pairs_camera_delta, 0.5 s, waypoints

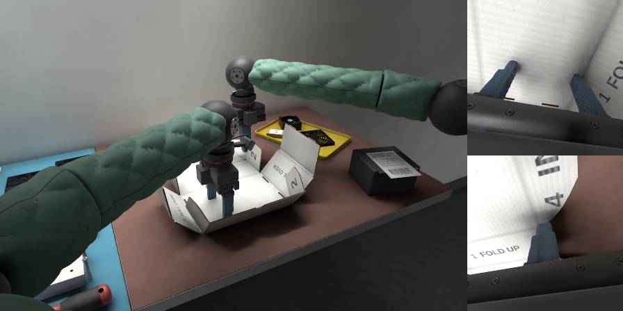R 35 -25 955, 6 92 39, 90 -22 38, 0. L -33 114 763, 0 86 50, 43 45 -78, 80. Base. Camera 1317, 0 -86 -50

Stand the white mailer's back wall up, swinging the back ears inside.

R: position x=+6 y=-3 z=-18 rotation rx=+2.2 ry=-0.7 rz=+0.5 | L: position x=+0 y=+7 z=+4 rotation rx=+0.1 ry=-0.2 rz=-0.6 grip=+1 | base forward=+0 left=+0 turn_left=+0.0
